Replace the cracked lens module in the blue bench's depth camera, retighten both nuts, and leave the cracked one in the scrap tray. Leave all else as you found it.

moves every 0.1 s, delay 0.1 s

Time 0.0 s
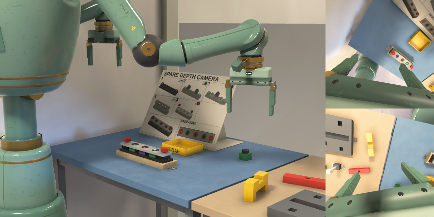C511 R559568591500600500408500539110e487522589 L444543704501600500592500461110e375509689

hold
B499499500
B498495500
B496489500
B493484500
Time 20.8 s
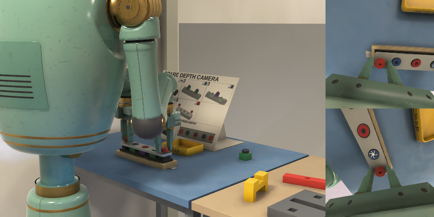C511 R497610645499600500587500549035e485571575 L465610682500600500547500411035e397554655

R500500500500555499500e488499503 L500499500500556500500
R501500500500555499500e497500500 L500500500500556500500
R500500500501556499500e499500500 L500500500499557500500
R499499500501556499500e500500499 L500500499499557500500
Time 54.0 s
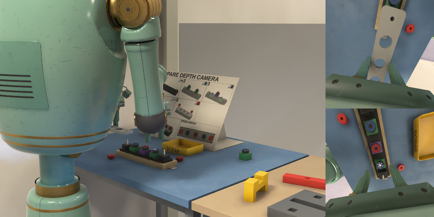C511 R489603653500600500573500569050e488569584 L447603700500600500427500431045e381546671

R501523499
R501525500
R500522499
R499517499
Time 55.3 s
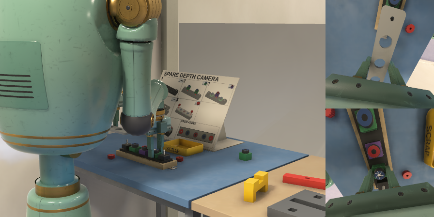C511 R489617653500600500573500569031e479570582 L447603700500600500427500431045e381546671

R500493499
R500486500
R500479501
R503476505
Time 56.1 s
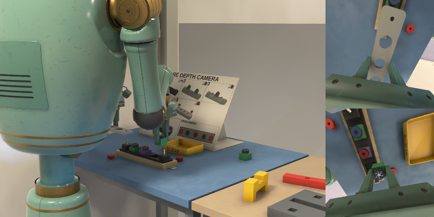C511 R496605662500600499574500568031e487567590 L447603700500600500427500431045e381546671

R531498545501503500500
R530499545501503500500
R528501542502503500500
R524502537502503499500
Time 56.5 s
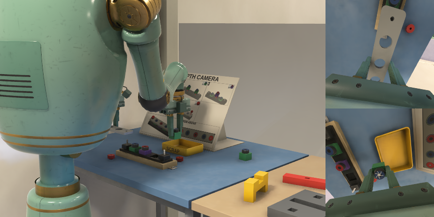C511 R507605679499600499576501564031e490558610 L447603700500600500427500431045e381546671

R517505527502503499500
R511507518
R505506509501501500500
hold
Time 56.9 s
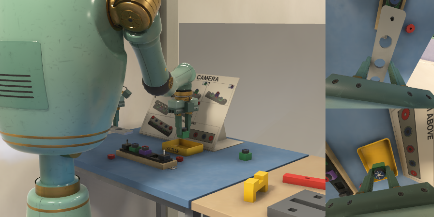C511 R516607691500600500579500561031e493548622 L447603700500600500427500431045e381546671

hold
hold
hold
R500509500
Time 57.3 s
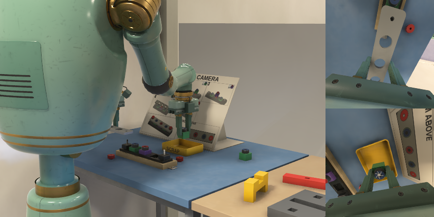C511 R516607692500600500579500561031e493547623 L447603700500600500427500431045e381546671

R500518499
R500520499
R500517500
R500513500
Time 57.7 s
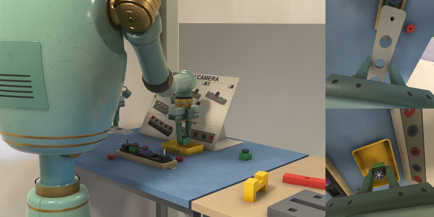C511 R516614691500600500579500561031e493546624 L448603700500600500427500431045e381546671

R499511500
R499508500
R500506500500500500517
hold
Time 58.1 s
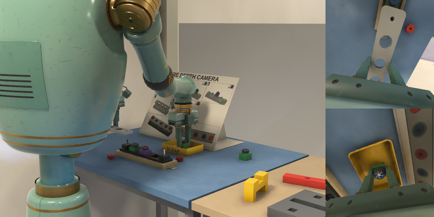C511 R515619692500600500579500561031e494544625 L447603700500600500427500431045e381546671

hold
hold
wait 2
R500489499
R502477498500500500506
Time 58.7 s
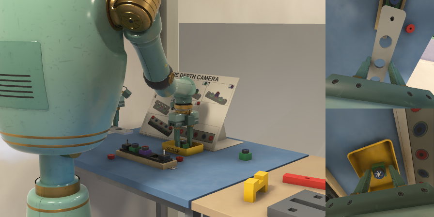C511 R516619692500600500579500561048e494544626 L447603700500600500427500431045e381546671

R508469491
R517469482e510518479
R527478472500501500500e518520473
R533490464
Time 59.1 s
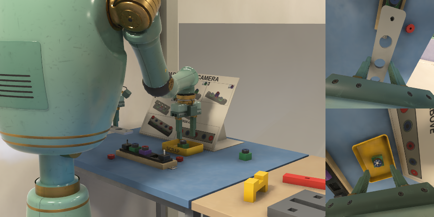C511 R519608688500600500579500561054e494550620 L447603700500600500427500431045e381546671

R537498460
R538500460
R540500462
R542500466
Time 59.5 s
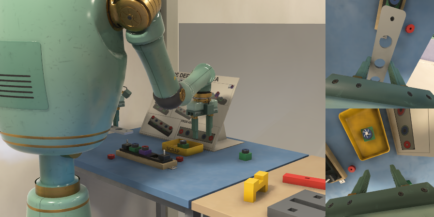C511 R533606673500600501580500561054e503557607 L447603700500600500427500431045e381546671

R546500475
R549501485
R547501495
R542501501e517478520
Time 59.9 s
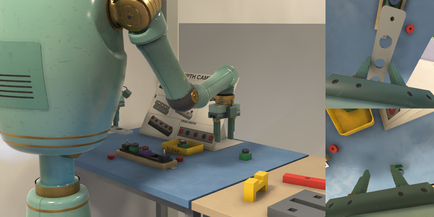C511 R552606662500600500579500561054e512556602 L447603700500600500427500431045e381546671

R533500504
R522500504
R512499502
hold
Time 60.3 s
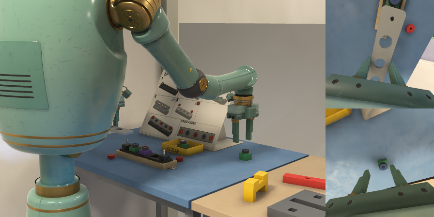C511 R567607663499600500580501560054e519547609 L447603700500600500427500431045e381546671

hold
hold
R502508498
R504516498e498496507
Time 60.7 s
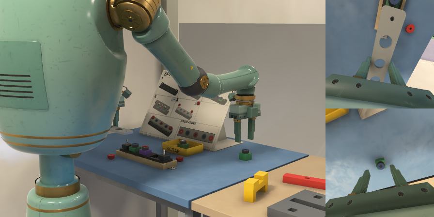C511 R568607663500600500580500560054e519546610 L447603700500600500427500431045e381546671

R503524498
R500526500
R499523500
R499517500
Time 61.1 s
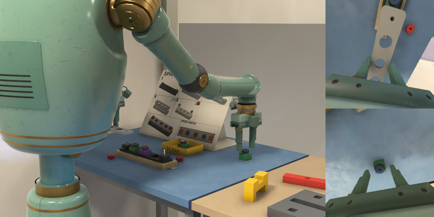C511 R569616663500600500580500560054e520544613 L448603700500600500427500431045e381546671

R500509499
hold
hold
R500500500500500500460
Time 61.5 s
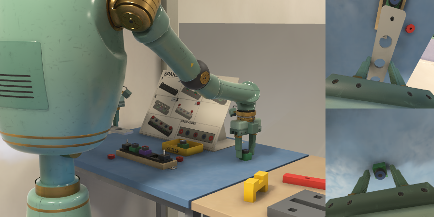C511 R569620663500600500580500560054e521542614 L448603700500600500427500431045e381546671

R500500500500500500460
R500499500500500500467
hold
hold
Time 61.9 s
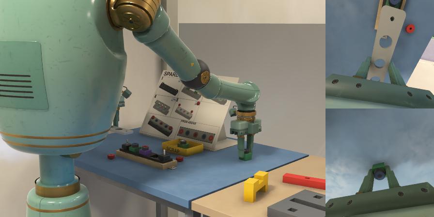C511 R569620663500600500580500560031e521542614 L448603700500600500427500431045e381546671

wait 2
R500488499
R500475499
R495462498
R487457497
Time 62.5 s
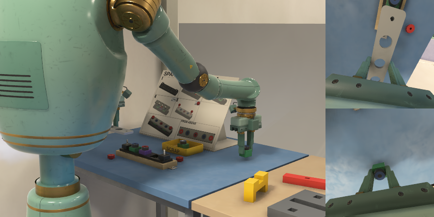C511 R569616663500600500580500560031e519544612 L448603700500600500427500431045e381546671

R470468494499498500500
R454484491
R444496490499498501500
R443499491500498501500e475524474
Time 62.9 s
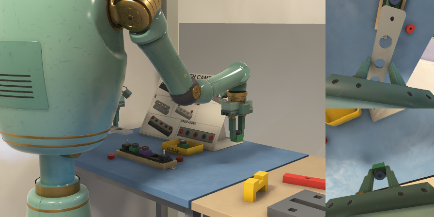C511 R561603661501600500579499562031e512555605 L448603700500600500427500431045e381546671

R443500492500498501500
R443501493499498501500
R443501494499498501500
R443501494499498501500
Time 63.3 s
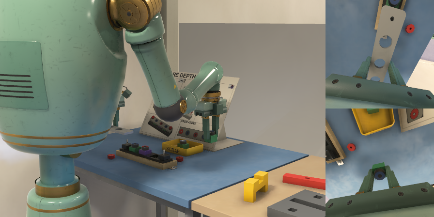C511 R535603657501600501577499564031e501563595 L448603700500600500427500431045e381546671

R443500494500498501500
R442500494500498501500
R443500495500497500500
R444502495
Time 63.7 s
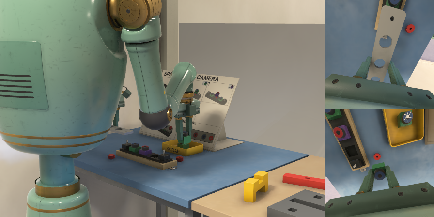C511 R511603655500600501575499566031e490568588 L448603700500600500427500431045e381546671

R452508495499498500500
R462514496499498501500e478502492
R479518498e489502492
R492519499e498502493
